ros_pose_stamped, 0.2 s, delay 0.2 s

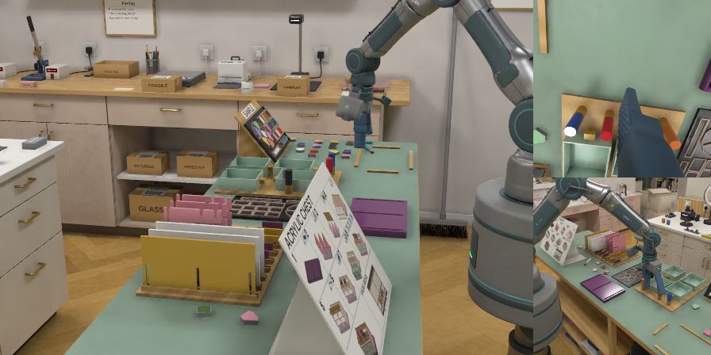R 520 -333 991, 0 0 -100, 0 100 0, 90. Base. Camera 140 1662 1522, 31 -90 -30, -95 -32 -1
pose: {position: {x: 0.5202, y: -0.3331, z: 0.9914}, orientation: {x: 0.000, y: -1.000, z: -0.001, w: 0.001}}
gripper: {position: 0.0900}
base: {forward: 0.0000, left: 0.0000, turn_left: 0.000}

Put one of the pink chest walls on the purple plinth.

pose: {position: {x: 0.5199, y: -0.3328, z: 0.9915}, orientation: {x: 0.000, y: -1.000, z: -0.001, w: 0.001}}
base: {forward: -0.0226, left: 0.1119, turn_left: 0.003}
